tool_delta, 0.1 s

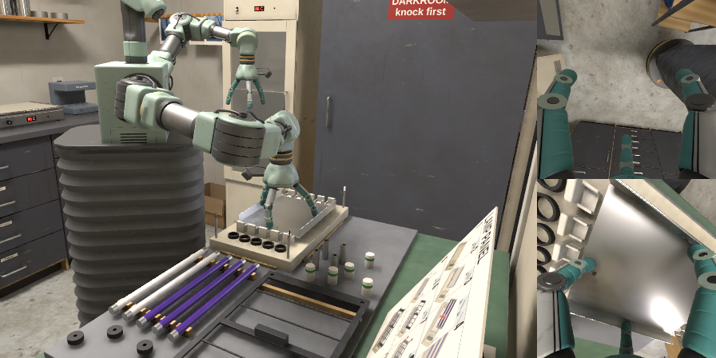R 41 437 1049, 2 100 2, 49 -2 87, 142, tips 0 -56 147, 81 45 140, -82 46 140. L -82 218 1677, 0 100 0, 18 0 -98, 142, tips 0 82 147, 71 -41 147, -71 -41 147. Base. Camera 1359, 1 30 95, 100 -2 0

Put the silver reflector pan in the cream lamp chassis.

R500500506499500500500t500500500i514503491m486503491 L500500500500500500500 B500500500
